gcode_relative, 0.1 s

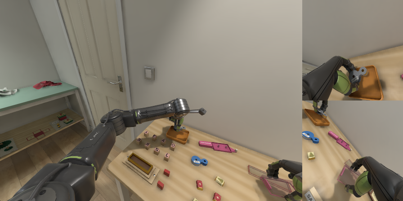R 505 -192 78, 0 0 -100, 93 38 0, 49, tips 15 16 124, 24 80 125, 6 80 125, -10 43 55, -22 42 50. L 601 216 62, 0 -1 -100, -88 -48 1, 35, tips 14 -21 124, 24 -71 125, 6 -71 125, -11 -42 56, -22 -42 51. Base. Camera 98 52 499, 73 51 -46, 58 -82 0

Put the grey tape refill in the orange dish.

T1 G91 G1 X0.0 Y0.0 Z0.0 A0.0 B0.0 C0.0 S34.0
T2 G91 G1 X-2.6 Y-1.3 Z-7.4 A0.0 B0.0 C0.0 S20.3
